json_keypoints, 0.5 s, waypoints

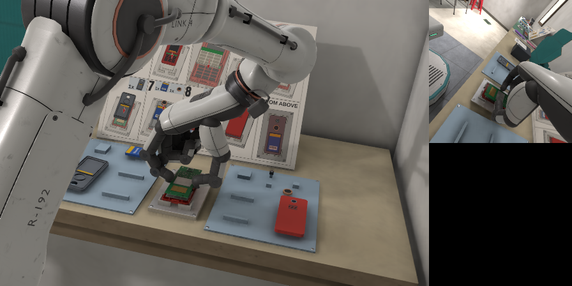R 587 -100 24, 1 2 -100, 4 100 2, 17, tips 24 39 154, 24 92 156, 9 62 97, -14 58 87, -31 57 78. Base. Camera -205 -249 486, 90 11 -42, 17 -98 10
{"arm": {"points": [585.5, -101.6, 144.1, 585.8, -118.1, 23.8, 587.3, -81.1, 24.5], "thumb": [23.8, 38.8, 154.4], "index": [24.4, 91.8, 156.3], "middle": [8.6, 62.5, 96.7], "ring": [-13.7, 58.3, 86.5], "little": [-30.7, 57.0, 78.3]}, "base": [0.0, 0.0, 0.000]}

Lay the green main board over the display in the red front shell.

{"arm": {"points": [586.6, -102.3, 138.4, 586.5, -116.4, 18.1, 587.8, -82.3, 18.9], "thumb": [24.0, 40.4, 153.6], "index": [24.3, 89.3, 155.5], "middle": [8.6, 62.5, 96.6], "ring": [-13.8, 58.5, 86.4], "little": [-29.9, 56.8, 78.5]}, "base": [0.1, 0.0, 0.000]}
